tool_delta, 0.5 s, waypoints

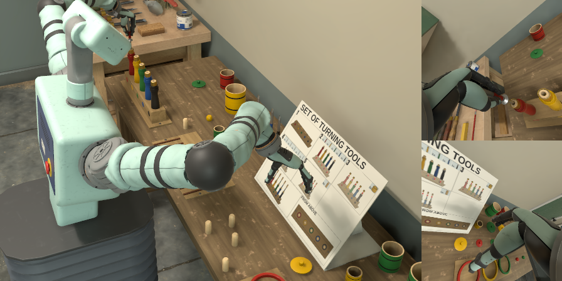R 188 880 1049, 0 100 0, 96 0 -27, 81, tips 13 -10 103, 18 89 104, 3 90 105. L -319 909 1992, -1 100 2, -68 1 -73, 0, tips 12 -32 104, 21 -45 106, 5 -44 104. Base. Camera 1146, 0 58 81, 100 0 0

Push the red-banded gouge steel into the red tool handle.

R500500500t500500500 L501501512500499500500t502489496i497508497m500503499
